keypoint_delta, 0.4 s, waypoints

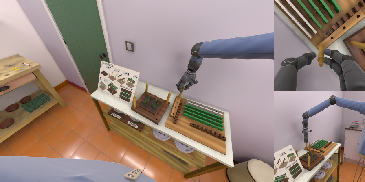R 400 610 636, 3 100 6, -96 5 -27, 22, tips 0 -22 176, 15 22 178, -15 23 178. Base. Camera 746, 0 71 71, 100 0 0

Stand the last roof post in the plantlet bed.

R500503500486501496511499503t500508500i500492500m500494500 B500500500
